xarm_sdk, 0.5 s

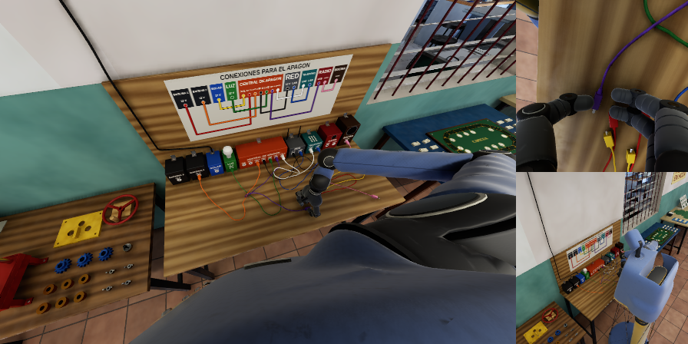R 398 -406 15, 0 0 -100, 99 13 0, 24, tips 0 -24 159, 15 23 160, -15 23 160. Base. Head -20 54. Camera 122 -34 879, 55 -20 -81, -34 -94 0
arm.set_servo_cartesian([398.2, -406.4, 15.1, -179.8, -0.2, 97.3])
arm.set_gripper_position(137)
arm.move_thumb(0.0, -24.0, 158.8)
arm.move_index(15.2, 23.1, 159.8)
arm.move_middle(-15.2, 22.8, 160.0)
base.move(0.0, 0.0, 0.0)
head.move(-20.0, 54.1)

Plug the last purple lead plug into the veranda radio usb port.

arm.set_servo_cartesian([399.6, -390.7, 27.8, -179.8, -0.3, 91.3])
arm.set_gripper_position(112)
arm.move_thumb(0.0, -22.0, 157.8)
arm.move_index(15.2, 22.1, 159.8)
arm.move_middle(-15.2, 21.8, 160.0)
